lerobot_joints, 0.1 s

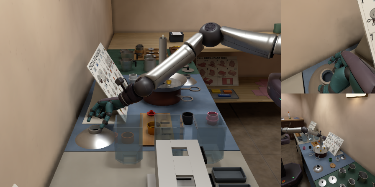R joints 28 84 52 63 -136 24 145, 835 -3 71, 50 50 -71, 71 -71 0, 45, tips 15 5 124, 15 87 125, 6 44 74, -10 41 66, -21 39 60. Torso joints 689. Base. Camera 657 1063 642, 0 -92 -39, -100 1 -1
{"j1.pos": 28.3, "j2.pos": 84.2, "j3.pos": 52.4, "j4.pos": 62.5, "j5.pos": -136.2, "j6.pos": 23.7, "j7.pos": 145.0, "grip.pos": 47, "thumb_x.pos": 15.3, "thumb_y.pos": 4.9, "thumb_z.pos": 124.1, "index_x.pos": 14.8, "index_y.pos": 86.6, "index_z.pos": 125.3, "middle_x.pos": 6.3, "middle_y.pos": 43.8, "middle_z.pos": 74.1, "ring_x.pos": -9.7, "ring_y.pos": 40.6, "ring_z.pos": 65.7, "little_x.pos": -21.4, "little_y.pos": 39.3, "little_z.pos": 59.5, "t1.pos": 688.8, "forward.pos": 0.0, "left.pos": 0.0, "turn_left.pos": 0.0}

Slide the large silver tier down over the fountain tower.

{"j1.pos": 28.1, "j2.pos": 87.1, "j3.pos": 53.1, "j4.pos": 60.7, "j5.pos": -139.7, "j6.pos": 23.5, "j7.pos": 146.4, "grip.pos": 40, "thumb_x.pos": 15.3, "thumb_y.pos": 10.5, "thumb_z.pos": 124.2, "index_x.pos": 14.8, "index_y.pos": 81.7, "index_z.pos": 125.3, "middle_x.pos": 6.3, "middle_y.pos": 43.5, "middle_z.pos": 73.9, "ring_x.pos": -9.7, "ring_y.pos": 40.6, "ring_z.pos": 65.7, "little_x.pos": -21.3, "little_y.pos": 39.3, "little_z.pos": 59.6, "t1.pos": 688.8, "forward.pos": 0.0, "left.pos": 0.0, "turn_left.pos": 0.0}
